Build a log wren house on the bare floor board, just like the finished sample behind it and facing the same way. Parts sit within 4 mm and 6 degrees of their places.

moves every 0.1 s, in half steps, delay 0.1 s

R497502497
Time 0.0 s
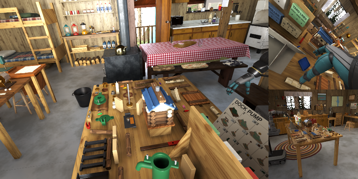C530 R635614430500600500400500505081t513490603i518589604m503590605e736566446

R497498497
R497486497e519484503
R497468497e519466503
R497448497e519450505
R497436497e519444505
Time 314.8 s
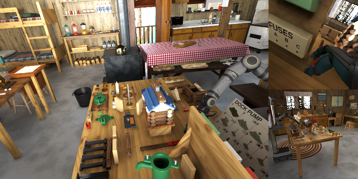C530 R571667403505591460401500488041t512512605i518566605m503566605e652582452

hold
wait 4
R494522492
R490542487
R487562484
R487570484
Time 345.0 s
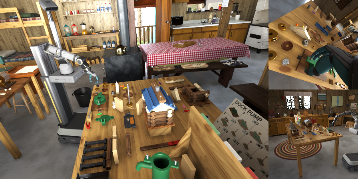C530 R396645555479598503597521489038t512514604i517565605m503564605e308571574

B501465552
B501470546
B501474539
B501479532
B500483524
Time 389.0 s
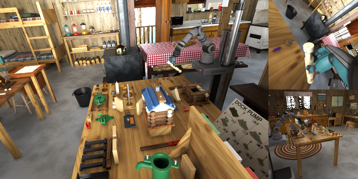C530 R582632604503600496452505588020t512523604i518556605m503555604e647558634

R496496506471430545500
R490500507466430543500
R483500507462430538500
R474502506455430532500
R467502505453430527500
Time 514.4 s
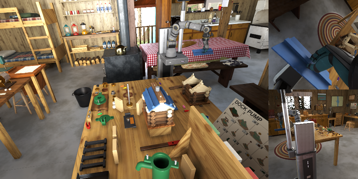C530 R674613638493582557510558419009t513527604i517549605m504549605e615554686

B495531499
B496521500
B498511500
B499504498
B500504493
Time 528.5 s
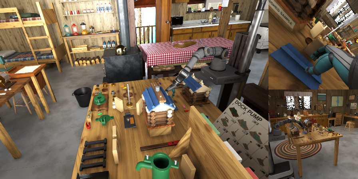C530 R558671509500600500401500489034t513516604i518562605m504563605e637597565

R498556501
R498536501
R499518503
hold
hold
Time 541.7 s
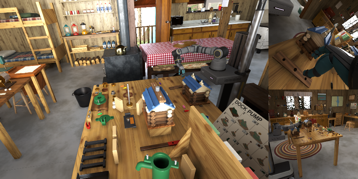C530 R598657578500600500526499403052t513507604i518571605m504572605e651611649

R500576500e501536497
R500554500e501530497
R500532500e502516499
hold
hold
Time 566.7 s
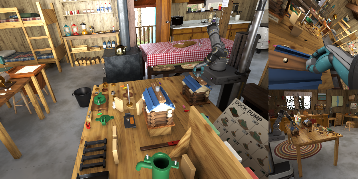C530 R616629525500600500408500539019t513523604i518554606m503554605e659553589

hold
R499504503
R499502503
hold
hold
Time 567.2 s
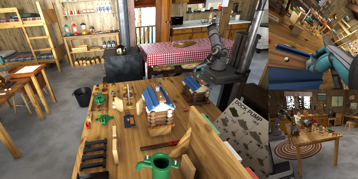C530 R616630525500600500408500539020t513522604i518554606m503554605e658553589

Rt500503499
Rt500501500i500499500
Rt500499500i500501500m500501500
Rt500499500i500502500m500502500
Rt500498500i500502500m500503500
Rt500497500i500503500m500503500
Rt500494500i500507500m500506500
Rt500490500i500512499m500511500
Rt500486500i500515499m500515500
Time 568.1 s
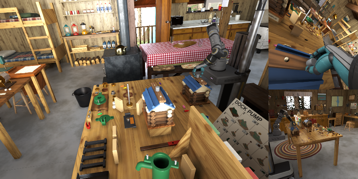C530 R616630525500600500408500539033t512516605i518562606m503562605e658553589

Rt500487500i500514499m500514500
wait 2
Ri499501500
hold
R499496503
R499480503
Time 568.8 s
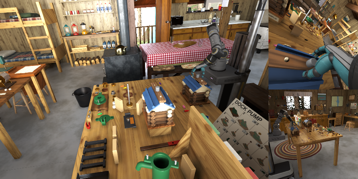C530 R616630525500600500408500539060t512503604i518576605m503575605e659553589

R502462499
R514444492e518488506
R530434483e520488500
R553434467
R574438454
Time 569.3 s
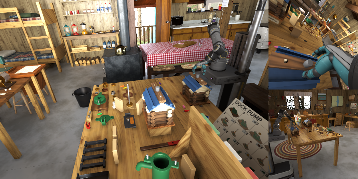C530 R619620523499600500408500539060t512503604i517575605m503575605e662551589

R590450445
R593458443
R588468446
R577474452
R564480460
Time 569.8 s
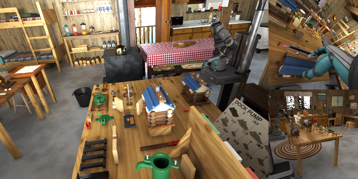C530 R636612512499600500408499539060t512503604i517575605m503575605e665551582

R550484470
R532488482
hold
hold
hold
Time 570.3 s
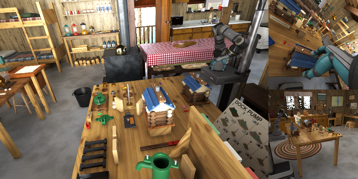C530 R643610508499600500408500539060t512503604i517575605m503575605e665552578

hold
hold
hold
hold
hold
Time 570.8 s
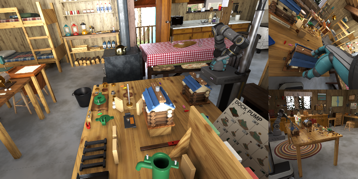C530 R643610508500600500408500539060t512503604i517575605m503575605e665552578

hold
hold
hold
hold
hold
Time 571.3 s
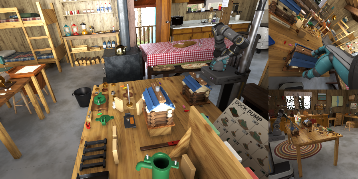C530 R643610508500600500408500539060t512503604i517575605m503575605e665552578

done
